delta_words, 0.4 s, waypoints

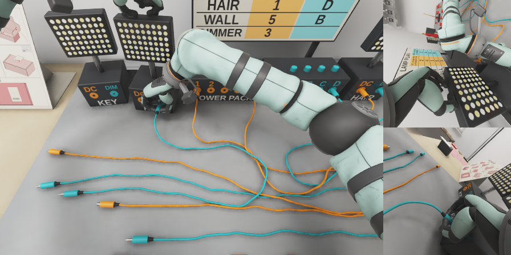R -88 366 337, 0 100 -1, -99 0 17, 0, tips 15 31 89, 15 48 91, 5 38 53. L -103 162 429, -7 82 57, -99 0 -12, 8, tips 15 -25 90, 14 -54 92, 5 -36 63. Base. Head 0 34. Camera 1204, 0 79 61, 100 0 0

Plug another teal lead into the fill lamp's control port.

R right 2 down 1 away 10 tipaway 0t503520488i505480486m500500500 L down 8 away 3 tipaway 0 open 3t502501502i500498502m500500499 B500500500 E499499
